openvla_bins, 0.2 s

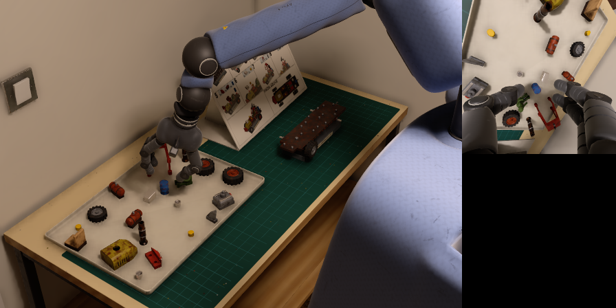R -162 40 1682, -30 66 69, -93 -37 -5, 54, tips 0 -39 176, 15 38 178, -15 38 178. Base. Camera 1151, -1 -80 -59

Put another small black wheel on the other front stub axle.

98 137 124 134 126 102 91 128 128 128 128 128 128 128 128 128 128 128 128
